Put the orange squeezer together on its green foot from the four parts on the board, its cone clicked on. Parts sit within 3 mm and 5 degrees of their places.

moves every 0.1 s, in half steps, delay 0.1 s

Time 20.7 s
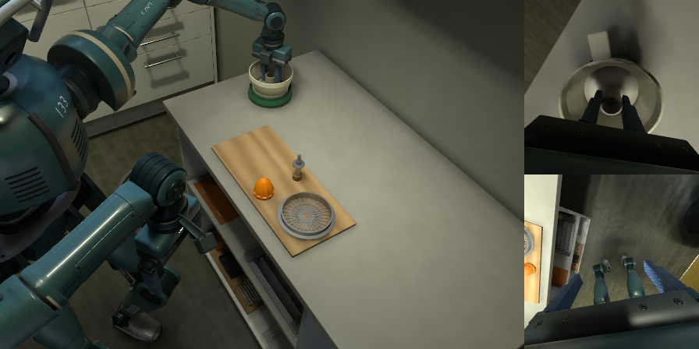C548 R468675356500600500455500410110e419632301 L512720549500600500587500451033e448633528

L500500500
hold
hold
hold
L500500500500500500517
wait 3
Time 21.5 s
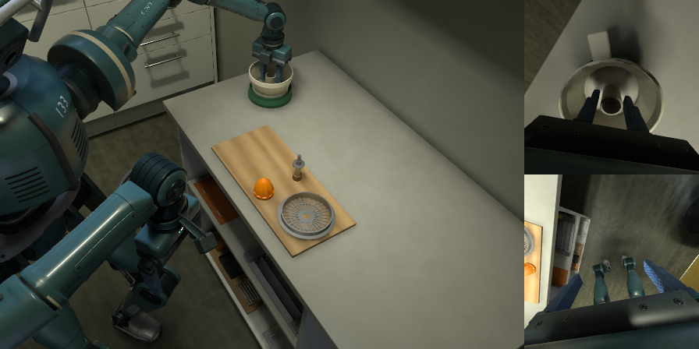C548 R468675356500600500455500410110e419632301 L512720549500600500587500451046e448633528

hold
hold
L500478500
L499456498499500498480
L501434487499508498500
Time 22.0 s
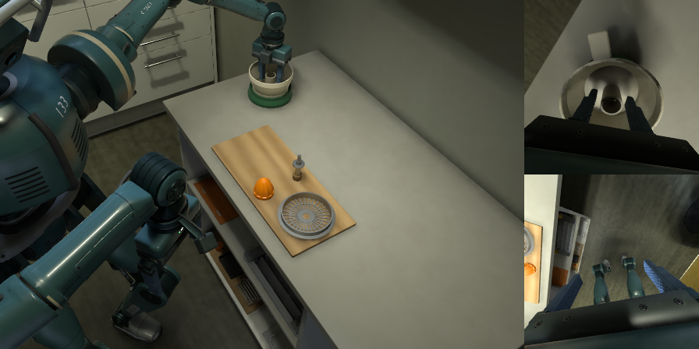C548 R468675356500600499455500410110e419632301 L512719549500600500587500451050e447632528

L504428470500516500500
L512444440500520500500
L518468412498520501500
L520486396499520502500
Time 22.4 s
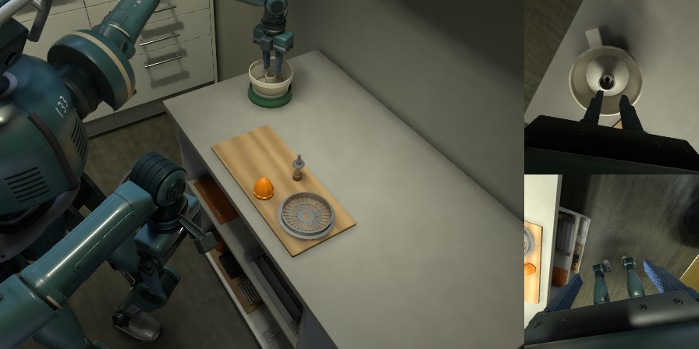C548 R468675356500600499455500410110e419632301 L513705542501600500582499443030e443625527

L520492395500520500500
L520494395500520500500
L520494395500520500500
L520498395498520501500
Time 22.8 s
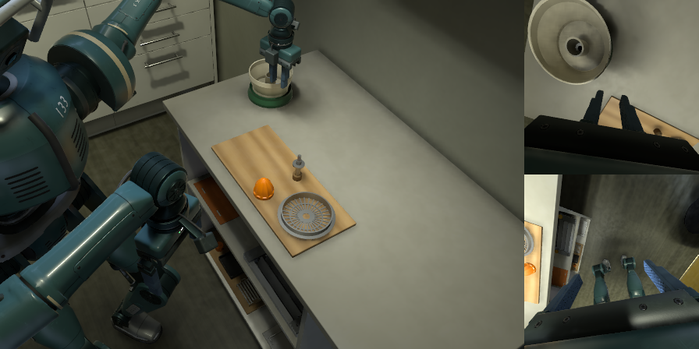C548 R468675356500600499455500410110e419632301 L517703520500600500572500431030e446626527

L520500395498520501500
L520500396500520500500
L520502401500520500500
L520504401498518501500e552650471
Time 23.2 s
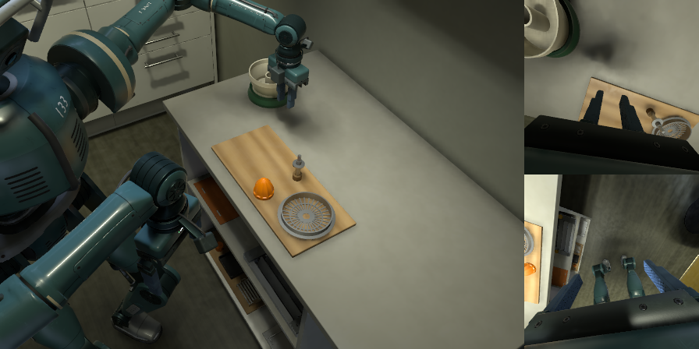C548 R468675356500600499455500410110e419632301 L521702497500600500561500421030e453637526

L521504398498518501500e557638451
L521502392500520500500
L519504393500522500500
L517506408500522500500e551528444
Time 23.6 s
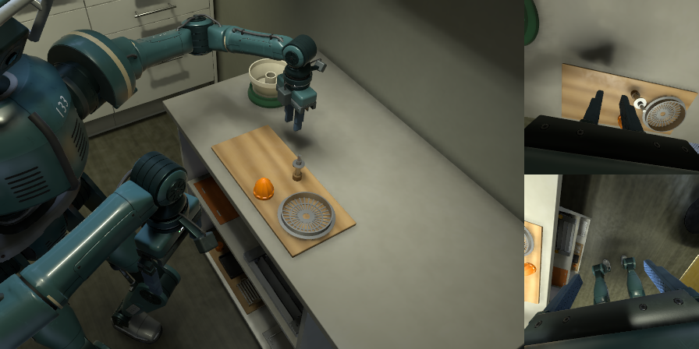C548 R468675356500600499455500410110e419632301 L526703476500600500549500413030e465665516

L515508427500520500500e539500460
L511508451499514498500e524498474
L506510469499510498500
hold
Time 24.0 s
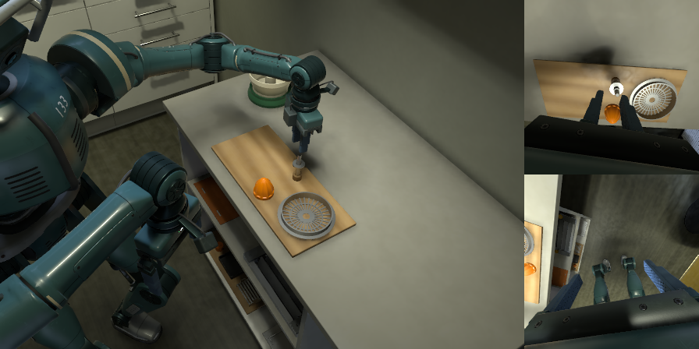C548 R468675356500600499455500410110e419632301 L529704460500600500537500407030e473669506

L499502498
hold
hold
hold
L501516498501502502500
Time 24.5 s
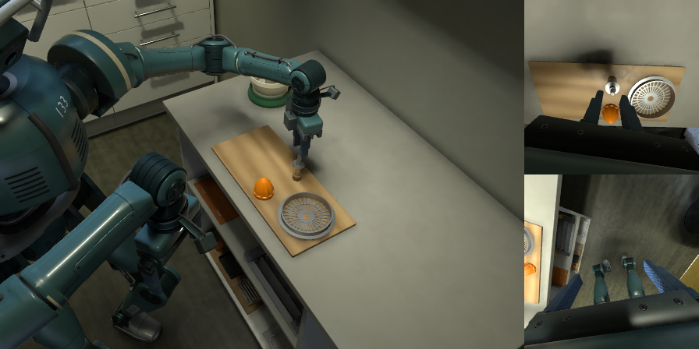C548 R468675356500600500455500410110e419632301 L529705458500600500535500406030e474669506

L501532498501502502496
L501546498
L501546498
L500536500
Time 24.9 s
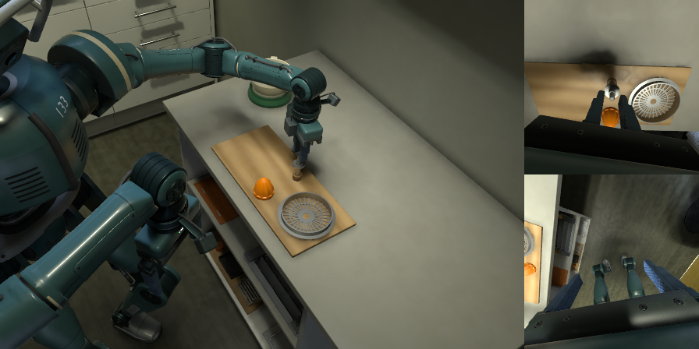C548 R468675356500600500455500410110e419632301 L529711458500600500534500406026e474671505

L500520500
hold
hold
L500500500500500500482
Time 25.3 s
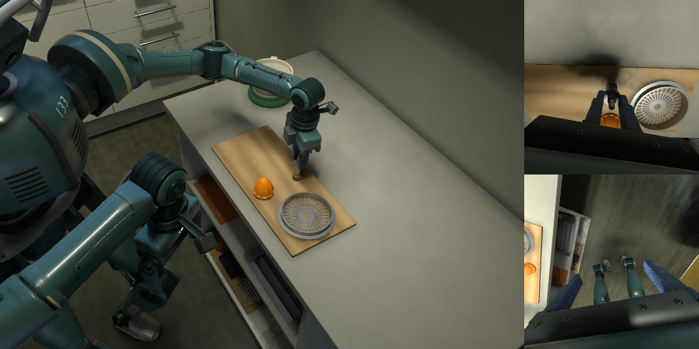C548 R468675356500600500455500410110e419632301 L529716457500600500534500406026e473673505

hold
hold
hold
hold
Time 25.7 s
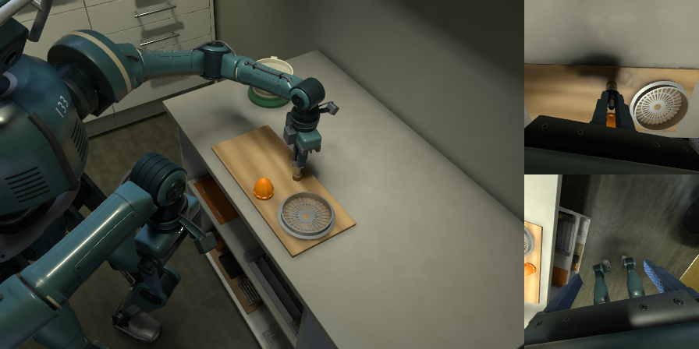C548 R468675356500600500455500410110e419632301 L529716457500600500534500406013e473673505

hold
L500484500500500500504
L501466504500498500500
L498448515499494498500
L493442533500490500500
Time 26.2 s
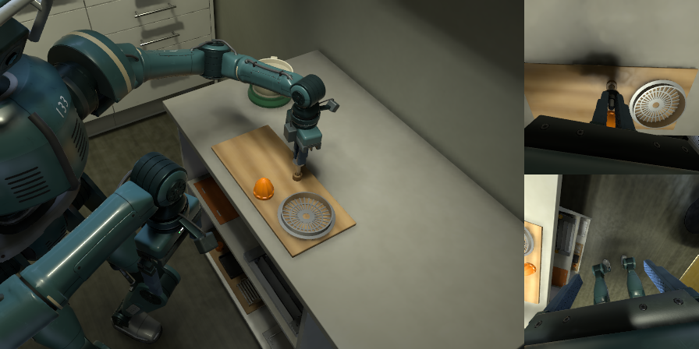C548 R468675356500600500455500410110e419632301 L529713458500600500534500406013e473672505

L487446564500488500500
L483458588500488500500
L479466602500488500500
L480470604500488500500
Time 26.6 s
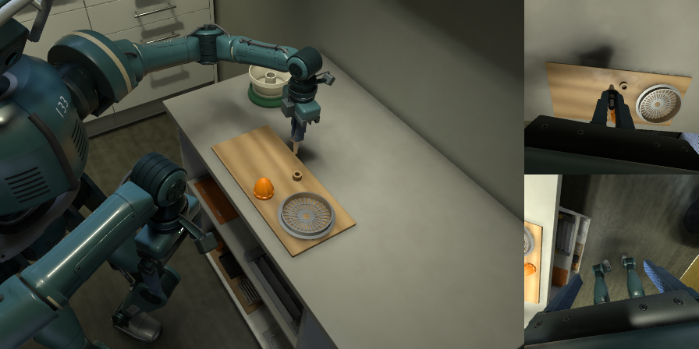C548 R468675356500600500455500410110e419632301 L527702470500600500542500409013e468664514

L480472605500488500500
L480476605500488500500
L480478605500488500500
L478478606500488500500e447412517
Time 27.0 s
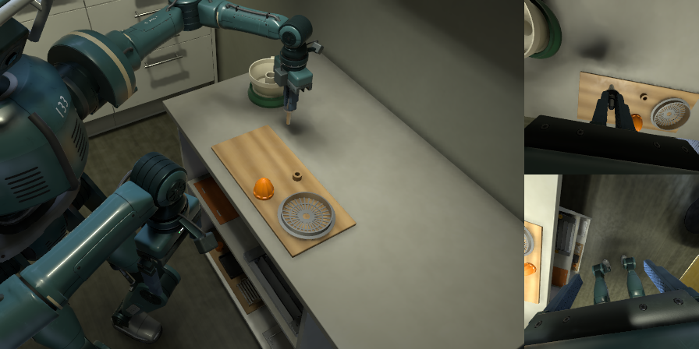C548 R468675356500600500455500410110e419632301 L523696493500600500550500413013e455645525

L478480606500488500500e451436512
L479482608500488500500
L479486608502488499500
L479488608502488499500
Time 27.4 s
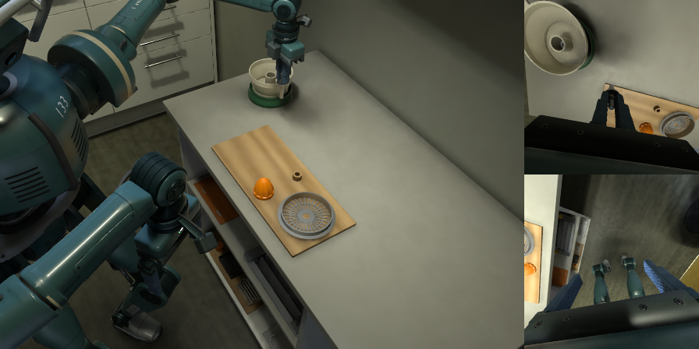C548 R468675356500600500455500410110e419632301 L518692515500600499557499418013e444630528

L479492608502490501500
L480496604501488502500
L482506588500488500500
L485512571502488499500
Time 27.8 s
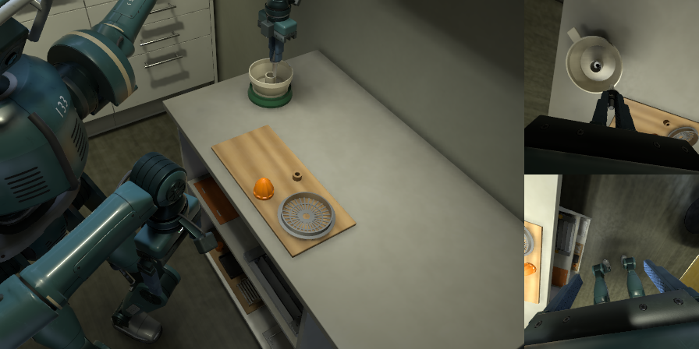C548 R468675356500600500455500410110e419632301 L514691538500600499564500423013e440626529

L492514546502492499500
L498516521500494500500
L500510506
hold
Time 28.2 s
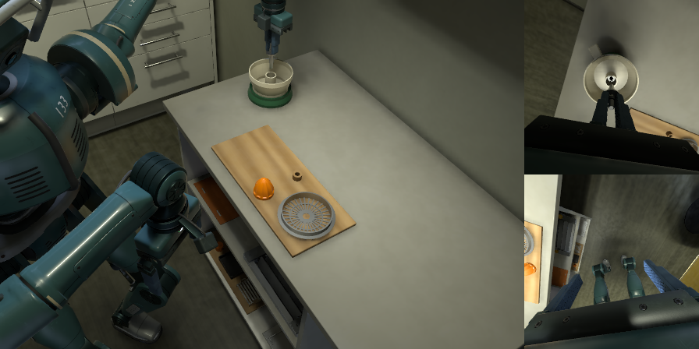C548 R468675356500600500455500410110e419632301 L512694549500600499569499428013e440628529

hold
hold
hold
L499510498
L499530498502500501500
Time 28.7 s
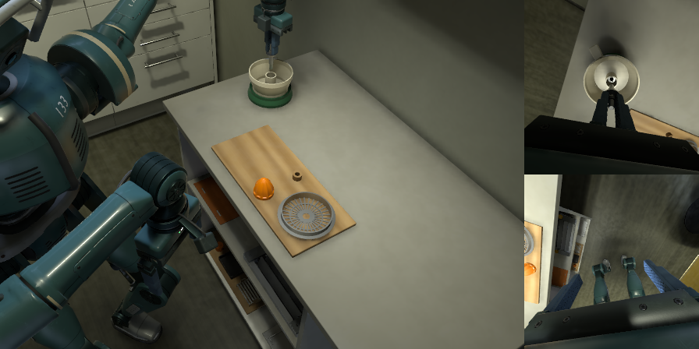C548 R468675356500600500455500410110e419632301 L512694549500600500569500428013e440628529

L501548498
L499556498
L500550500
L500538500
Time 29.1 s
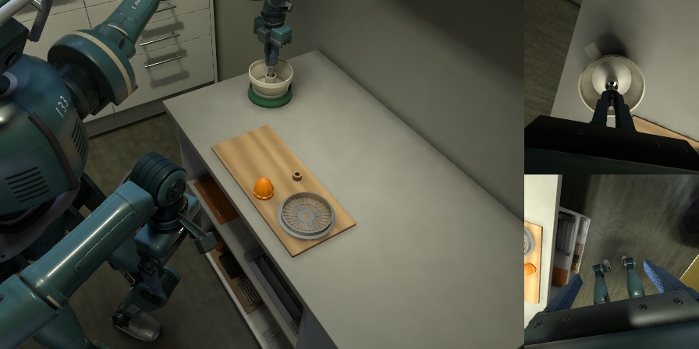C548 R468675356500600500455500410110e419632301 L512704549499600500569501428013e441630529

L500524500
L500514500
L498510501500480500500
L498506501500446500500
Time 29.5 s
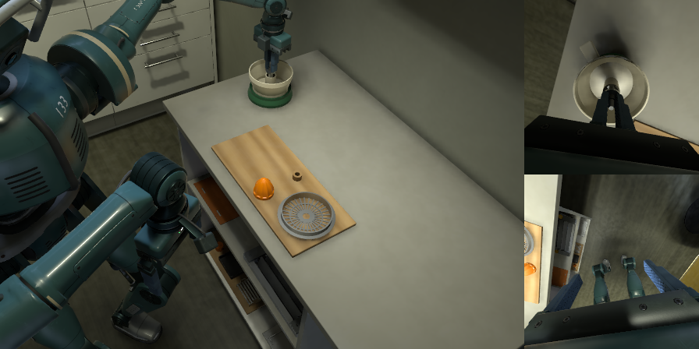C548 R468675356500600500455500410110e419632301 L512709549500600500571500429013e443632529

L498500501500420500500
L500504500500410500500
L500506500500410500500
L500506500500410500500
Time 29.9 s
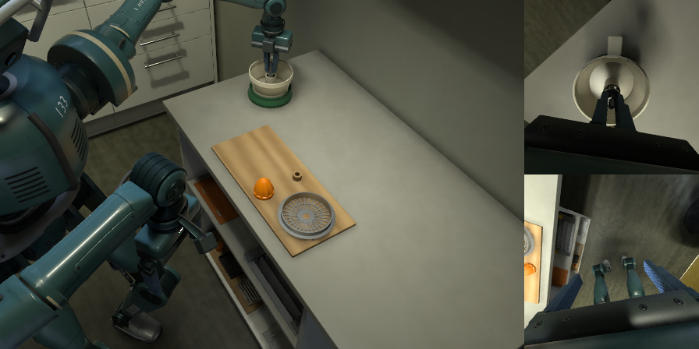C548 R468675356500600500455500410110e419632301 L512710549500600501598500479013e443631529

L500508500498410501500
L500508500498410501500
L500508500500430500500
L500506500500464500500
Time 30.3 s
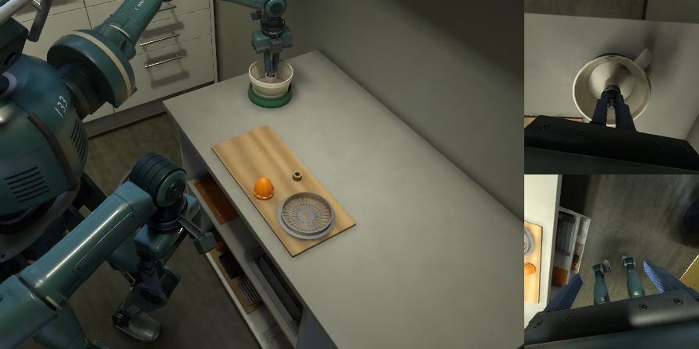C548 R468675356500600500455500410110e419632301 L512710549500600500591500542013e444630529

L500508500500502500500
L500508500500532500500
L500506500500538500500
L500504500500522500500
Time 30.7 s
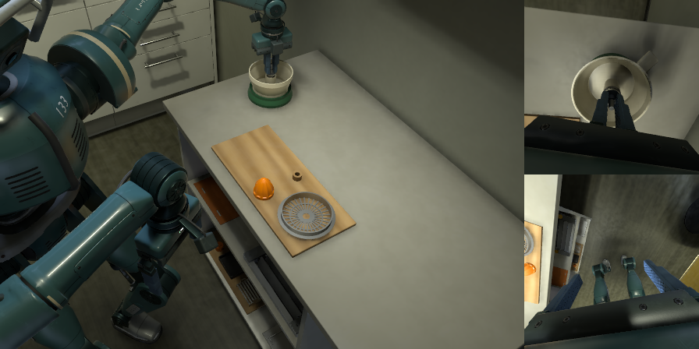C548 R468675356500600499455500410110e419632301 L512711549500600500593500536013e444630529

L502508499
L502510499
L500508500
hold
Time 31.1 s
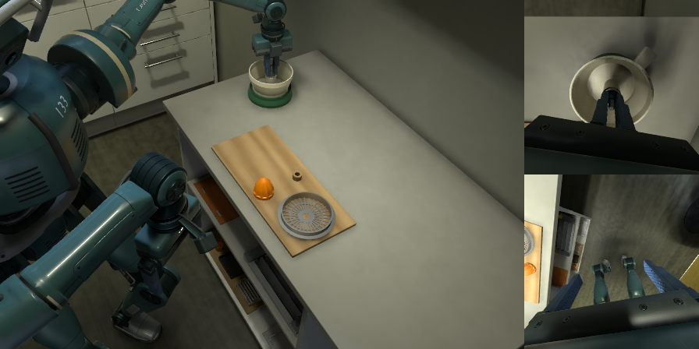C548 R468675356500600500455500410110e419632301 L512713549500600500595500531013e444631529

hold
hold
L500500500
L500502500500500500513
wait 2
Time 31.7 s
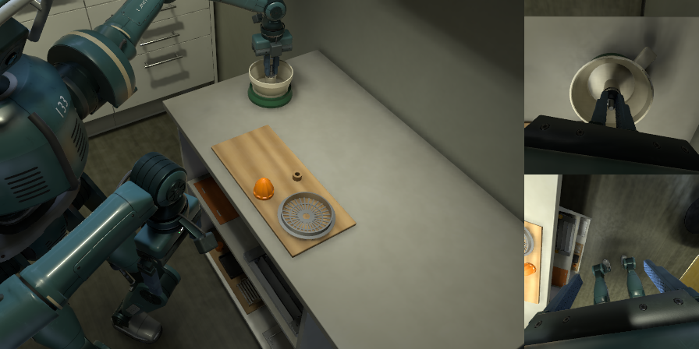C548 R468675356500600500455500410110e419632301 L512713549500600500595500531019e444631529

hold
hold
hold
L500480500
L501460496500502500496
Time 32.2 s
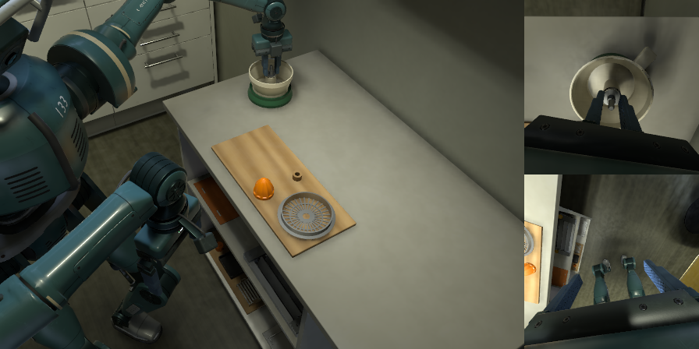C548 R468675356500600500455500410110e419632301 L512712549500600500595500531026e444631529

L505448474500516500500
L507454446500530500500
L513472421500536500500
L515490408500536500500
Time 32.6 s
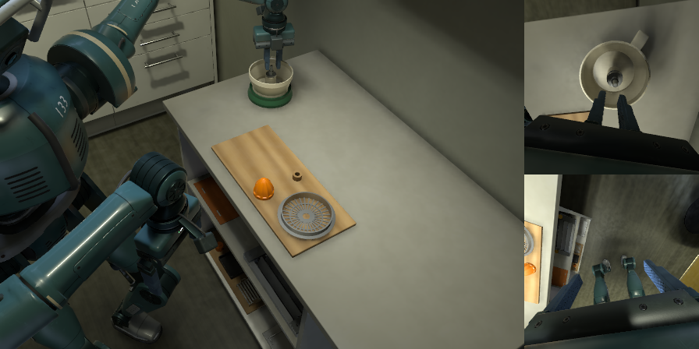C548 R468675356500600500455500410110e419632301 L513703541500600501599500517022e442627529

L516504402498536501500
L516508402498536501500
L516510402500536500500
L516512402500536500500
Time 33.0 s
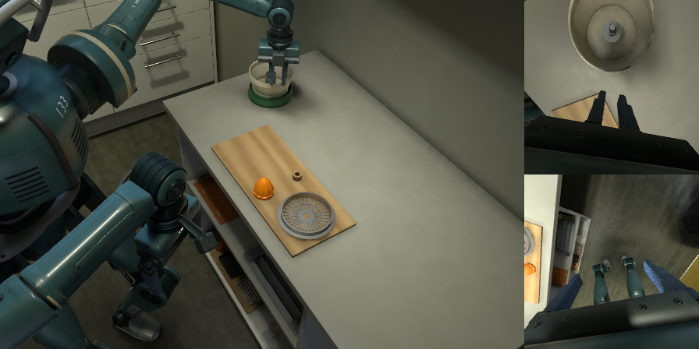C548 R468675356500600499455500410110e419632301 L516703520500600500599500490022e443628528

L516514402500536500500
L516514402498536501500
L516516402498536501500
L514516402500536500500
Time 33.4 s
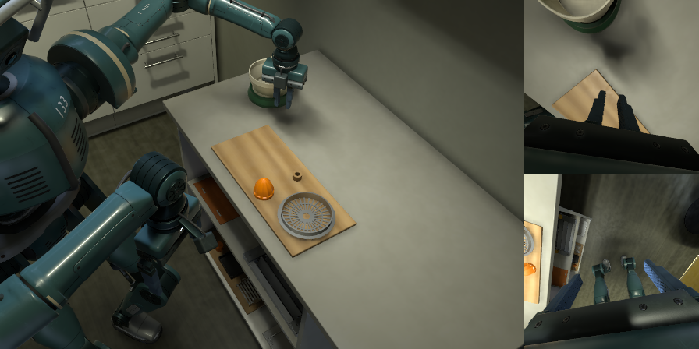C548 R468675356500600499455500410110e419632301 L519706499500600500593500463022e450637527

L514518402500536500500
L516518402500536500500
L516520404500536500500
L516520404500536500500
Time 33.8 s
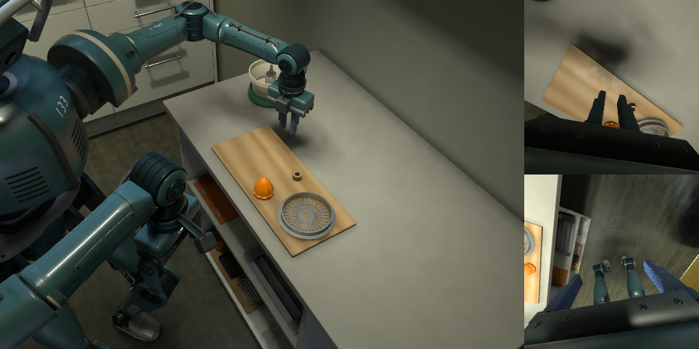C548 R468675356500600499455500410110e419632301 L523710478500600500580500440022e460654522

L514520404500536500500
L514520402500536500500
L514522404500536500500
L515524406498536501500
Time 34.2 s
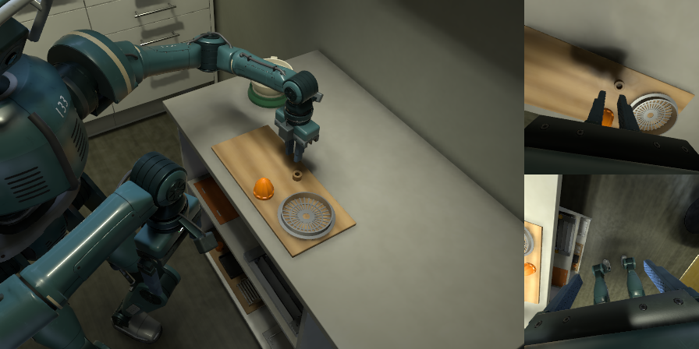C548 R468675356500600499455500410110e419632301 L526714457500600500561500421022e470669510

L512524420500536500500
L511520435500534500500
L506516457500528500500
L504512476499518498500
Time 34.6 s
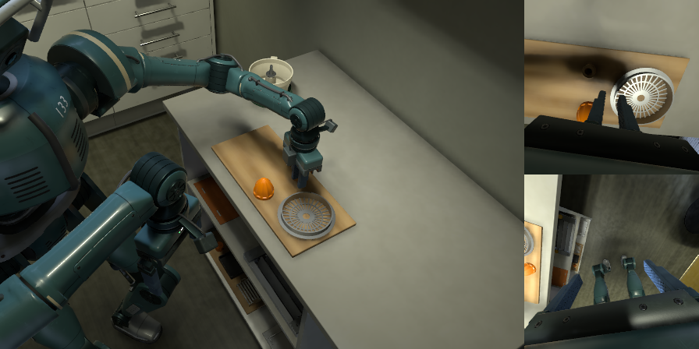C548 R468675356500600499455500410110e419632301 L528718441499600500539501408022e478676496

L501506489499508498500
hold
L500500500498500501500
hold
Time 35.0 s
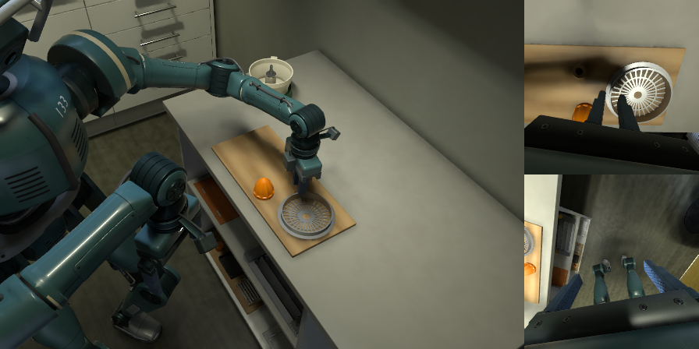C548 R468675356500600500455500410110e419632301 L529720439500600500533500406022e479677494

L501500502500500500500
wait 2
L499510502
L499522502500500500495e497500505
L499532502
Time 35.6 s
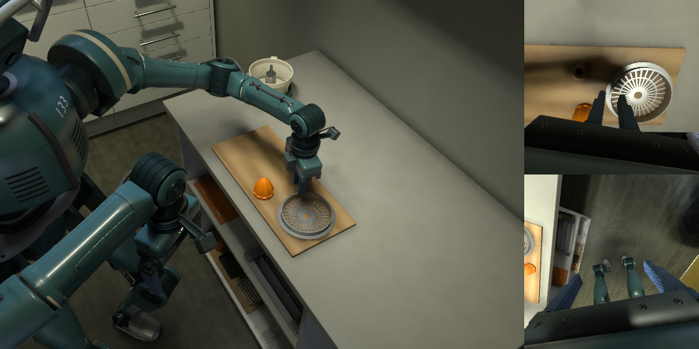C548 R468675356500600500455500410110e419632301 L529720440500600500533500406022e478677494

L500534500
L498526501
L500514500
L500504500
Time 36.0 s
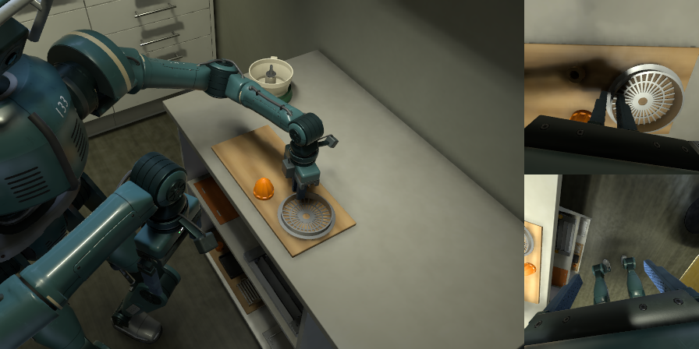C548 R468675356500600500455500410110e419632301 L528727440500600500533500406017e478679495

hold
L500500500500500500483
L500500500
hold
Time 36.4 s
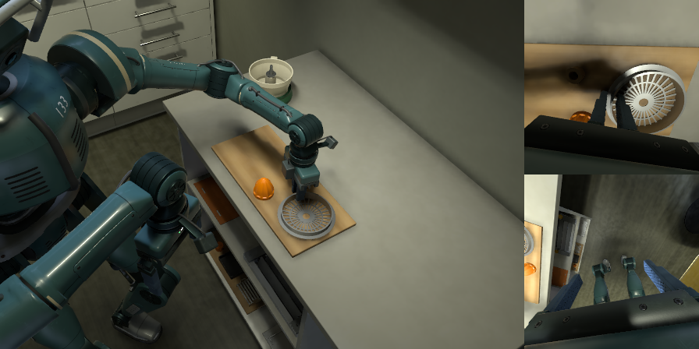C548 R468675356500600500455500410110e419632301 L528727440500600500533500406015e477679495

hold
hold
hold
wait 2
L500484500500496500500
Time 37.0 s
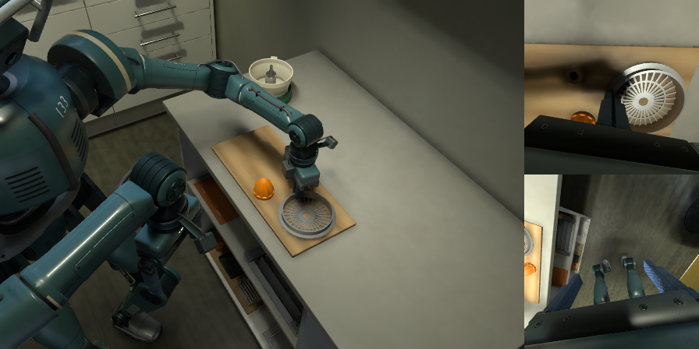C548 R468675356500600500455500410110e419632301 L528727440500600500533500406003e477679495

L497466505500492500500
L494448523500490500500
L490440546500490500500
L485442573498490501500
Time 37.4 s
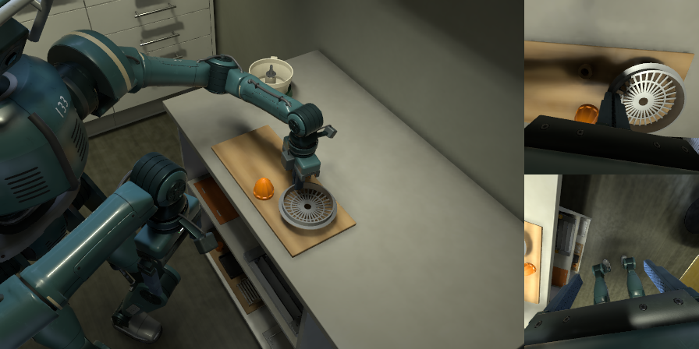C548 R468675356500600500455500410110e419632301 L527720443500600500538500408003e477677496

L478450591498490501500
L475456603500492500500
L476462605500492500500
L476468607500490500500
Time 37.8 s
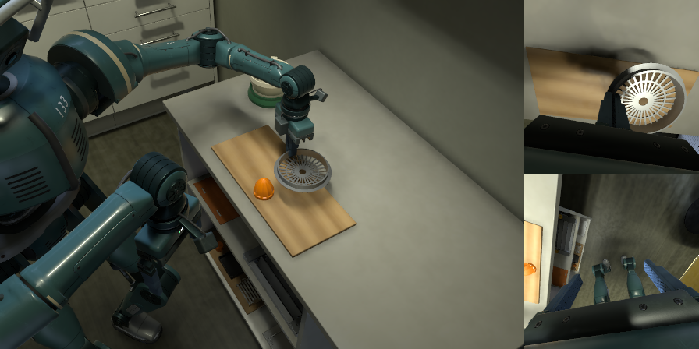C548 R468675356500600500455500410110e419632301 L523709463500600500544500410003e470667511

L476472607500490500500
L475476609500492500500
L475478609500492500500
L475478611500490500500e438394522
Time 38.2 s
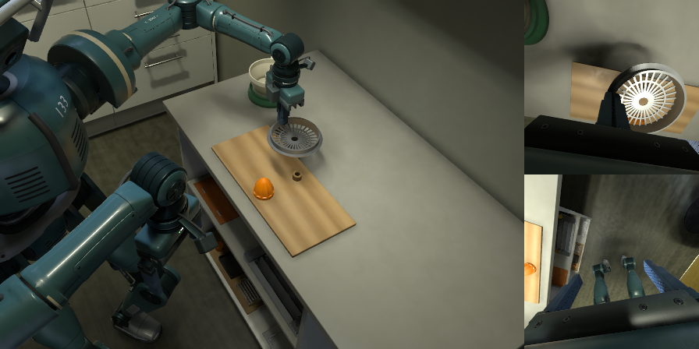C548 R468675356500600500455500410110e419632301 L518704486500600500550500413003e456647525

L475480611500490500500e441416513
L475484611500490500500e448434507
L475486611502490499500e454452505
L475488611502490499500
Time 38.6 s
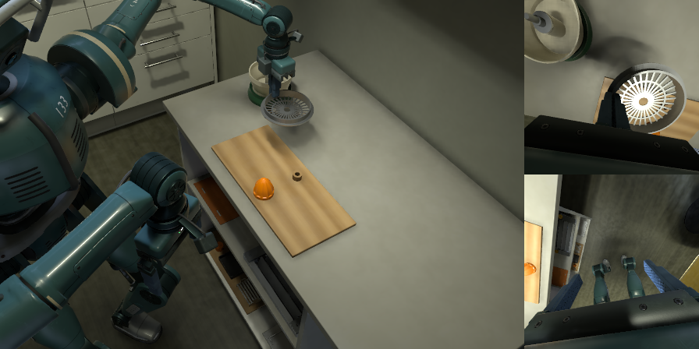C548 R468675356500600500455500410110e419632301 L512700509500600499556500417003e443628528

L474490612500492500500
L474492612500492500500
L475492611502490499500
L475496609502490499500
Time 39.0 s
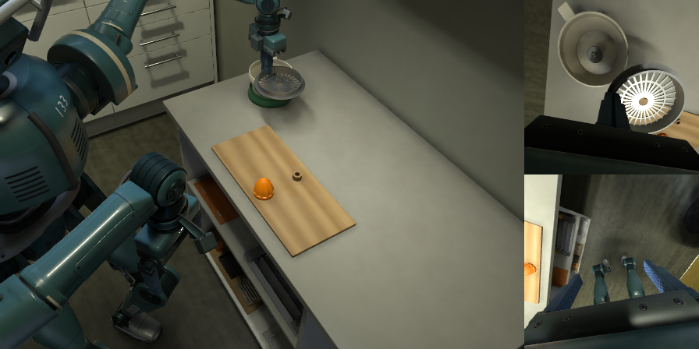C548 R468675356500600500455500410110e419632301 L507698533500600499562499421003e435622529

L474500607500490500500
L477504594500492500500
L482506576500492500500
L489510549502492501500
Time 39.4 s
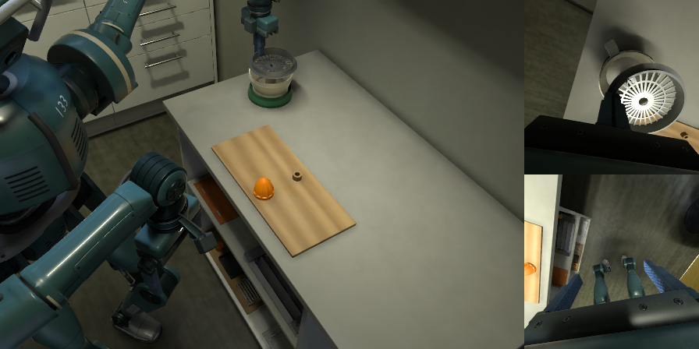C548 R468675356500600500455500410110e419632301 L502698555500600499567499426003e433624530

L495512526
hold
L499502502
hold
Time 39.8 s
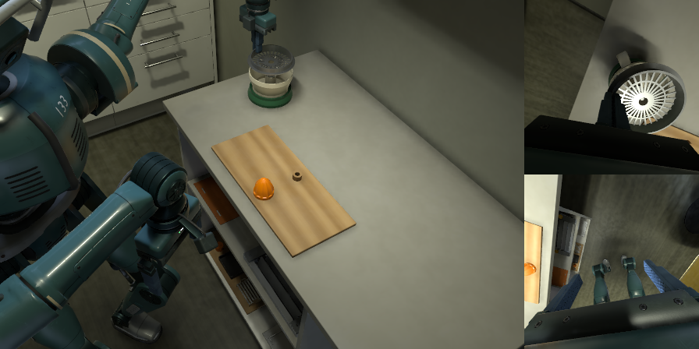C548 R468675356500600500455500410110e419632301 L501700560500600500569500428003e435626530

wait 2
L501502498
L501506496498500499500
L501510496
L501510498
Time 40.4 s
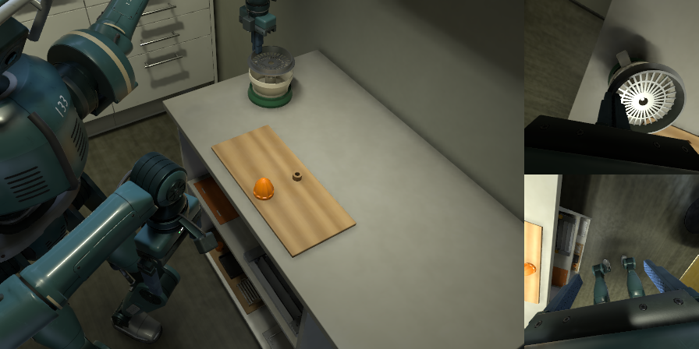C548 R468675356500600500455500410110e419632301 L501701560500600499569500428003e435626530

L500510500
L500510500
L500510500
L500510500
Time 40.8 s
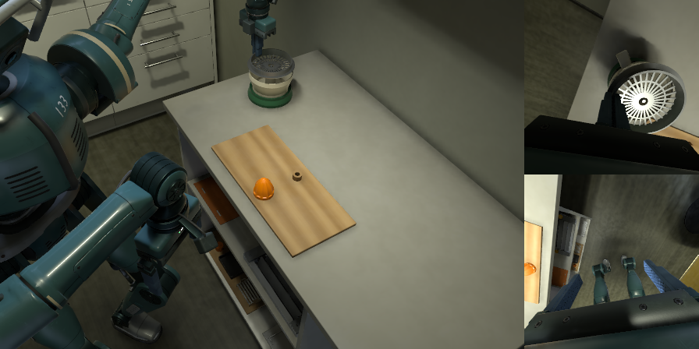C548 R468675356500600500455500410110e419632301 L501703560500600499569499428003e435627530

L500508500
L500508500
L500510500
L500510500
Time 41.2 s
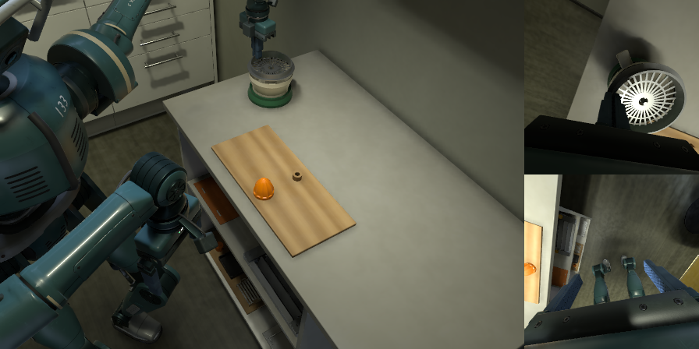C548 R468675356500600500455500410110e419632301 L501705560500600499569499428003e436627531

L500510500
L500510500
L500510500
L500510500
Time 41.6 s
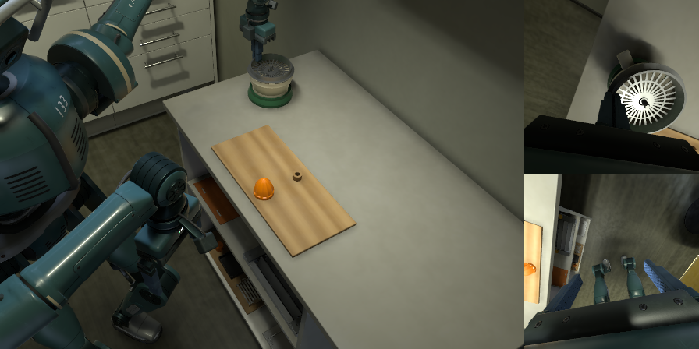C548 R468675356500600500455500410110e419632301 L501708560500600499569499428003e436628531

L499508498
L499504498
hold
hold
L502502499500500500513
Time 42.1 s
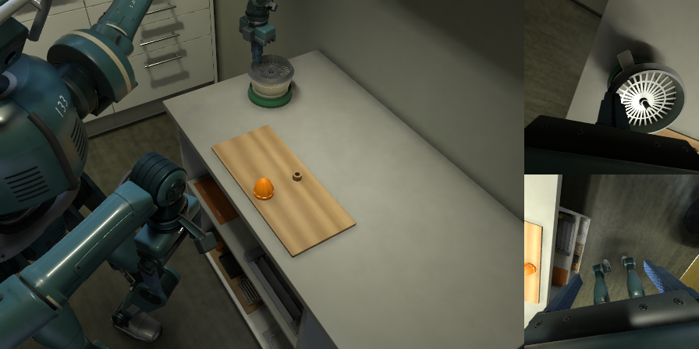C548 R468675356500600500455500410110e419632301 L501709560500600499569499428003e436628531

hold
L500502500
hold
hold
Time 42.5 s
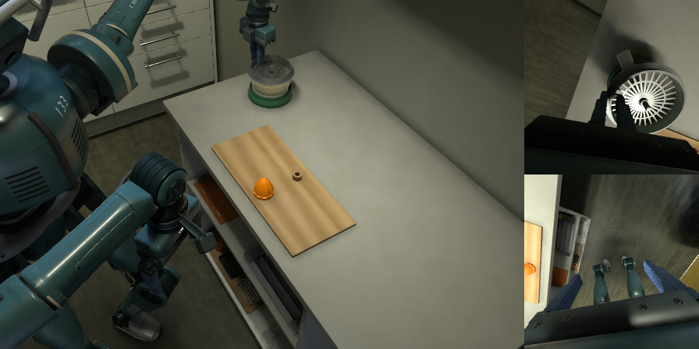C548 R468675356500600500455500410110e419632301 L501709559500600499569499428016e437629531

L500500500
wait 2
L500476500
L500454494500500500540
L502454462500506500540
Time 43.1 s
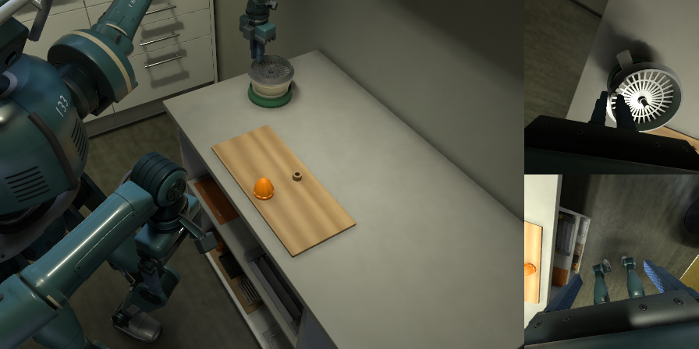C548 R468675356500600499455500410110e419632301 L501706559500600499569499428016e436628531

L504468426500512500540
L505486401500514500540
L506500390500514500538
L508508388500514500500
